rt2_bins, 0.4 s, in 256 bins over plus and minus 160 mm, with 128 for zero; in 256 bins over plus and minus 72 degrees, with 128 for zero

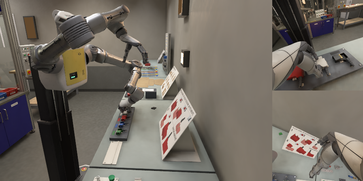R 541 -24 1334, 0 0 -100, 100 0 0, 104, tips 9 -10 133, 25 112 135, 7 113 135, -11 113 131. L 362 230 895, -11 41 -91, 97 25 0, 11, tips 17 -32 123, 19 -70 124, 7 -48 68, -11 -47 60. Base. Camera 878 -979 1475, -31 90 -30, 95 32 -3

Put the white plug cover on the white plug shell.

0 128 128 128 128 128 128 0 128 128 128 128 128 128 128 128 128 128 128 128 128 128 128 128 128 128 225 126 136 130 127 118 132 128 128 128 128 128 128 128 128 128
